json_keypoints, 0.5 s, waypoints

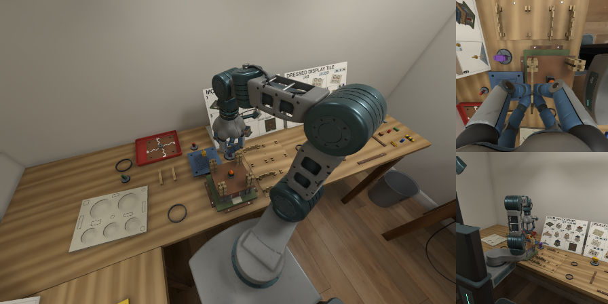R 403 -81 201, 1 -1 -100, -61 79 -1, 6, tips 0 -12 157, 13 0 157, 0 13 157, -13 0 157. Base. Camera 8 128 705, 57 -30 -76, -46 -89 0
{"arm": {"points": [401.9, -79.7, 320.8, 410.8, -90.9, 201.0, 394.9, -70.1, 200.7], "thumb": [0.0, -12.4, 157.0], "index": [13.2, 0.0, 156.7], "middle": [0.0, 12.8, 157.0], "ring": [-12.7, 0.0, 156.7]}, "base": [0.0, 0.0, 0.000]}

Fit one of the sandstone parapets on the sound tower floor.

{"arm": {"points": [402.9, -68.7, 296.7, 409.4, -76.9, 176.7, 397.2, -61.0, 176.6], "thumb": [0.0, -4.4, 152.8], "index": [1.5, 0.0, 150.4], "middle": [0.0, -0.9, 149.7], "ring": [-0.3, 0.0, 150.6]}, "base": [0.2, 0.0, 0.000]}
